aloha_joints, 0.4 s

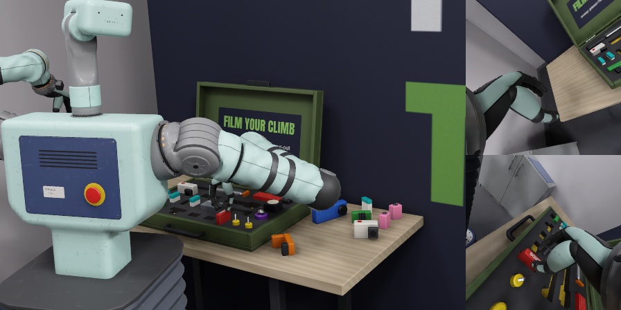R joints 37 56 -37 116 99 -74 -1, 413 -142 86, 1 3 -100, 29 96 3, 20, tips 12 23 104, 17 55 105, 3 56 105. L joints 76 104 -52 130 108 -81 76, 415 312 311, 0 0 -100, -100 0 0, 44, tips 13 -11 105, 18 -68 106, 3 -68 106. Torso joints 282. Base. Camera -1307 -810 780, 90 33 -29, 32 -94 -6
[1.333, 1.816, -0.914, 2.277, 1.892, -1.418, 1.328, 0.55, 0.013, -0.011, 0.105, 0.018, -0.068, 0.106, 0.003, -0.068, 0.106, 0.653, 0.969, -0.650, 2.026, 1.723, -1.294, -0.014, 0.24, 0.012, 0.023, 0.104, 0.017, 0.055, 0.105, 0.003, 0.056, 0.105, 0.282, 0.000, 0.000, 0.000]

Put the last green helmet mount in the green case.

[1.334, 1.816, -0.914, 2.278, 1.892, -1.419, 1.330, 0.55, 0.013, -0.011, 0.105, 0.018, -0.067, 0.106, 0.004, -0.067, 0.106, 0.657, 1.087, -0.580, 2.017, 1.797, -1.282, 0.028, 0.65, 0.012, 0.007, 0.104, 0.017, 0.072, 0.105, 0.003, 0.073, 0.105, 0.282, 0.000, 0.000, 0.000]
